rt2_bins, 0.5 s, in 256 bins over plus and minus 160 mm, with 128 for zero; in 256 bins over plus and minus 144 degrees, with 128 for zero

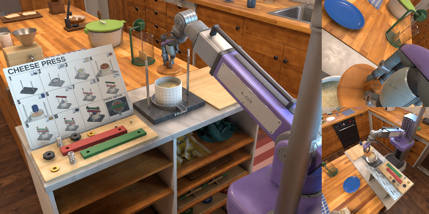R 676 72 186, 0 -1 -100, 100 -4 0, 14, tips 14 33 122, 24 62 123, 6 63 123, -8 29 64, -17 31 57. Camera -383 698 698, 76 -42 -50, -50 -87 -3

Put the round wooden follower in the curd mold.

0 108 142 110 128 128 128 255 128 128 128 128 128 128 128 128 128 128 128 128 128 128 128
